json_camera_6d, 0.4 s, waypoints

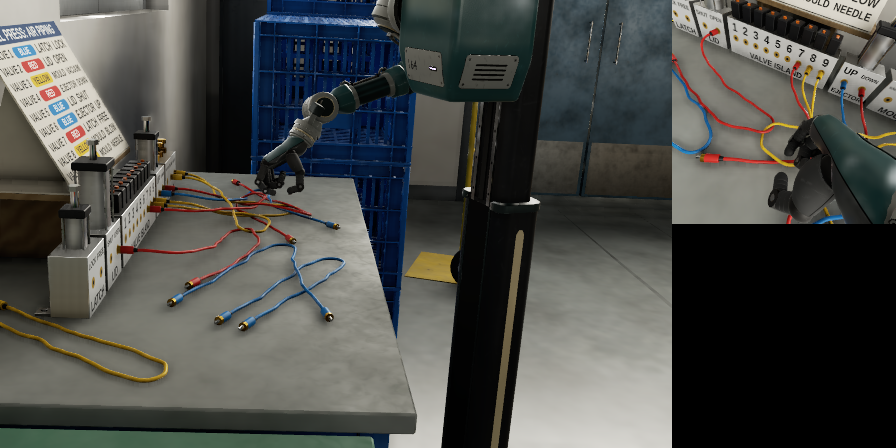R -118 -59 1692, 10 99 -11, -99 9 -12, 12, tips 17 28 106, 17 66 108, 6 43 74, -10 40 66, -22 39 60. Base. Camera 492, 5 -96 -28
{"arm": {"position": [-0.118, -0.059, 1.692], "rotation": [0.107, -0.120, -0.987, -0.989, 0.087, -0.118], "gripper": 0.012, "thumb": [0.017, 0.028, 0.106], "index": [0.017, 0.066, 0.108], "middle": [0.006, 0.043, 0.074], "ring": [-0.010, 0.040, 0.066], "little": [-0.022, 0.039, 0.060]}, "base": [0.000, 0.000, 0.000]}

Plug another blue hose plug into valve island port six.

{"arm": {"position": [-0.057, -0.053, 1.720], "rotation": [0.514, -0.166, -0.842, -0.832, 0.144, -0.536], "gripper": 0.013, "thumb": [0.017, 0.028, 0.106], "index": [0.017, 0.067, 0.107], "middle": [0.006, 0.044, 0.073], "ring": [-0.010, 0.040, 0.066], "little": [-0.021, 0.039, 0.059]}, "base": [0.000, 0.000, 0.001]}
